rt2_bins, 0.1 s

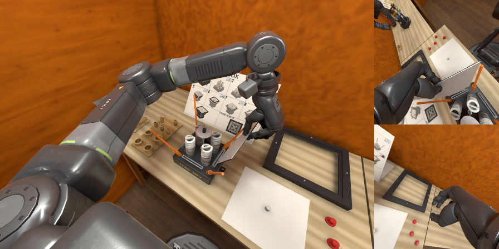R 426 -265 1141, 0 0 -100, 96 -27 0, 20, tips 15 29 124, 24 64 125, 6 64 125, -10 40 66, -21 40 59. L 412 29 1067, 3 31 -95, 8 95 31, 0, tips 15 -38 125, 23 -49 125, 7 -51 125, -10 -43 56, -22 -42 51. Base. Head 30 43. Camera 81 40 1393, 60 37 -71, 50 -86 -2

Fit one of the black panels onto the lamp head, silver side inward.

0 128 128 128 128 128 128 202 128 128 128 128 128 128 128 128 128 128 128 128 128 128 128 128 129 124 129 126 132 255 128 128 128 128 128 128 128 128 128 128 128 128 128 128 128 128 128 128 128 128
